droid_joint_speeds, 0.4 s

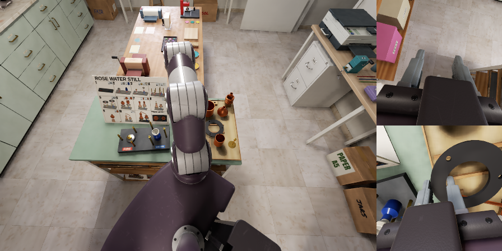R joints 48 35 42 95 0 7 10, 282 -432 85, 1 -1 -100, -84 -54 0, 28. L joints 35 3 48 126 0 -42 1, 354 392 245, 58 40 -71, 58 -82 1, 52. Torso joints 838. Base. Head -55 60. Camera -21 -57 877, 28 -41 -86, -82 -57 0

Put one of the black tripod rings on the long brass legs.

[-0.48, -0.46, -0.09, 0.34, -0.03, 0.22, 0.42, 1.00, 0.00, 0.00, 0.00, 0.00, 0.00, 0.00, 0.00, 0.45, 0.000, 0.000, 0.000, 0.000, 0.00, 0.00]
